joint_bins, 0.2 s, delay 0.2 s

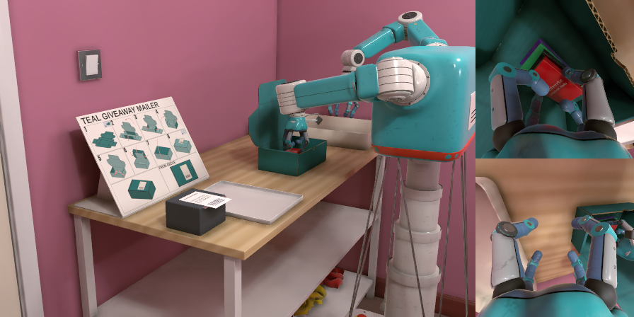R joints 107 83 -112 128 105 -50 13, 372 -258 163, 6 27 -96, 73 65 23, 70, tips 0 -41 123, 41 0 123, 0 42 123, -41 0 123. L joints 79 12 -72 71 76 -87 72, 458 -28 57, 0 1 -100, -100 3 0, 47, tips 0 24 125, 19 0 91, 0 -37 131, -20 0 91. Torso joints 437. Base. Camera -304 1642 535, 50 -82 -27, -86 -52 0

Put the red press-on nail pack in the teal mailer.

128 128 128 128 128 128 128 142 128 128 128 128 128 128 128 128 128 128 128 128 128 128 128 128 128 128 128 110 128 150 129 128 128 128 128 108 128 128 128 128 128 128 128 128
